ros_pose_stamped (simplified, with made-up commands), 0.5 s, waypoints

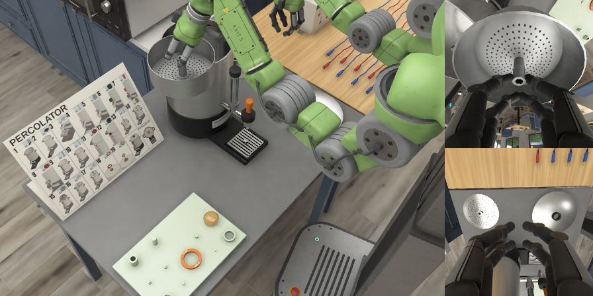R 494 -370 270, 0 0 -100, -97 26 0, 12, tips 19 -14 146, 18 14 147, -18 14 147, -18 -14 146. L 644 65 436, 39 11 -91, -27 96 0, 15, tips 18 15 146, 18 -15 146, -18 -4 147, -18 6 146. Base. Camera 137 813 1256, 26 -53 -81, -89 -45 1
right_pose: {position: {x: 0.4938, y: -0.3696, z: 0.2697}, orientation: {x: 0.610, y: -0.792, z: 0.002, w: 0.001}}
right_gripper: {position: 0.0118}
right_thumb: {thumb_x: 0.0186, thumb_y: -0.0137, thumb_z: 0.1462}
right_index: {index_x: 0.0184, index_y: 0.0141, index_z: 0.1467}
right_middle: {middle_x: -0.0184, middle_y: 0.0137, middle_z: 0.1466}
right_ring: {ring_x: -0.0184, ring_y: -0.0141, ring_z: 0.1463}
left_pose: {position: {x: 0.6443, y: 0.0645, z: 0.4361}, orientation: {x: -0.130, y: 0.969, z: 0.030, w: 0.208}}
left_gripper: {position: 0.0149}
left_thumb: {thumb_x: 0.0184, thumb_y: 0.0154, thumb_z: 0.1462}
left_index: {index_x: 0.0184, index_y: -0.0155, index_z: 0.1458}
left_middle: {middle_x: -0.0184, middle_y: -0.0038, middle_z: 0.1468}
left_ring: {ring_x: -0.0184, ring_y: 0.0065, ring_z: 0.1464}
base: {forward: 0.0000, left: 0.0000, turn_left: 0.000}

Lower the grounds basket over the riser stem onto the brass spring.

right_pose: {position: {x: 0.4938, y: -0.3702, z: 0.2696}, orientation: {x: 0.610, y: -0.792, z: 0.002, w: 0.001}}
right_middle: {middle_x: -0.0184, middle_y: 0.0135, middle_z: 0.1466}
left_pose: {position: {x: 0.6766, y: -0.0592, z: 0.4384}, orientation: {x: -0.131, y: 0.969, z: 0.028, w: 0.207}}
left_gripper: {position: 0.0000}
left_thumb: {thumb_x: 0.0183, thumb_y: 0.0010, thumb_z: 0.1403}
left_index: {index_x: 0.0184, index_y: 0.0046, index_z: 0.1368}
left_middle: {middle_x: -0.0184, middle_y: 0.0184, middle_z: 0.1344}
left_ring: {ring_x: -0.0184, ring_y: -0.0139, ring_z: 0.1352}
base: {forward: 0.0001, left: 0.0000, turn_left: 0.000}
